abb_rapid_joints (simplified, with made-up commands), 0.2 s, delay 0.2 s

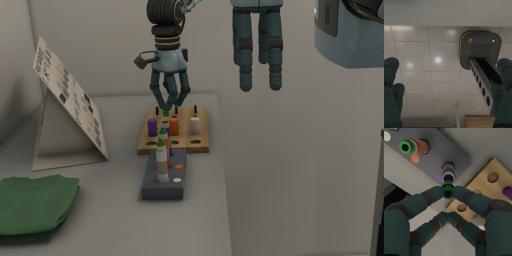R joints 88 41 -101 106 -94 79 -64, 447 -133 166, 0 0 -100, 64 -77 0, 8, tips 19 -12 130, 19 12 131, -19 6 130, -19 -6 130. L joints 114 97 -83 132 -70 115 -51, 292 361 377, 0 0 -100, 0 -100 0, 112, tips 19 66 131, 19 -66 131, -19 -66 131, -19 66 131. Torso joints 791. Base. Camera 362 1048 560, 3 -93 -37, -100 -2 -4
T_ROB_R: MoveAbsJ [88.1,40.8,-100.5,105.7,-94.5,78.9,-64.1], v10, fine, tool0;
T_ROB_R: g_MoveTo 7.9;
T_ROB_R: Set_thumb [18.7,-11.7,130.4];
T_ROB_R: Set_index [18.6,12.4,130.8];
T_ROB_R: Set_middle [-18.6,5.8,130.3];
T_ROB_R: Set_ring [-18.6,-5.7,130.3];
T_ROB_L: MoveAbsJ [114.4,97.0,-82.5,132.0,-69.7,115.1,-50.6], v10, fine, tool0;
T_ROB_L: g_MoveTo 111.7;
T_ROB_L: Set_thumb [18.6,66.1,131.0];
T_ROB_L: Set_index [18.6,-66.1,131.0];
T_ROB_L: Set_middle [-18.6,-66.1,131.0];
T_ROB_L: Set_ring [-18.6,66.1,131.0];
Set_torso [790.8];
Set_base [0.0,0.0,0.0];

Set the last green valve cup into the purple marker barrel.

T_ROB_R: MoveAbsJ [87.4,39.9,-101.3,105.0,-96.2,78.2,-63.5], v20, fine, tool0;
T_ROB_R: g_MoveTo 0.0;
T_ROB_R: Set_thumb [18.7,-4.6,127.7];
T_ROB_R: Set_index [18.6,-0.4,125.1];
T_ROB_R: Set_middle [-18.6,-5.2,125.3];
T_ROB_R: Set_ring [-18.6,5.2,125.3];
